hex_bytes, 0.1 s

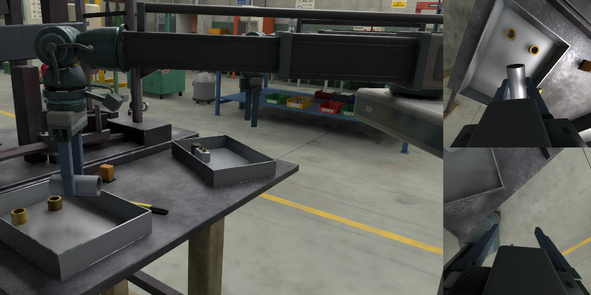R 104 276 1181, 0 100 0, -16 0 99, 80. L -255 277 633, 0 100 1, -2 -1 100, 37. Camera 1109, 1 30 95, 100 -4 0

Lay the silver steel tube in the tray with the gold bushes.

8008008008008008000008017FA7F5800800800962
